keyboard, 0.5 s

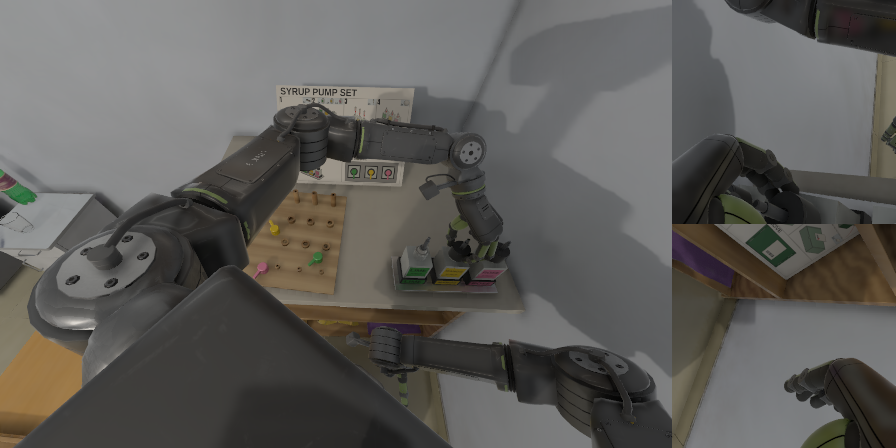R 194 730 52, 23 75 -62, 59 40 70, 96, tips 15 -12 123, 21 106 124, 4 106 125, -13 107 122, -28 104 102. L 282 482 286, 0 100 -2, -60 1 80, 31, tips 16 -23 124, 24 -69 126, 7 -69 126, -10 -40 59, -21 -40 54. Base. Head 37 53. Camera 1417, 0 80 60, 100 0 0

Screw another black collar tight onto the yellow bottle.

L> f1 s1 e37 l1 x15 thumb -2 0 0 ring -1 -2 -3 little -1 -2 -3
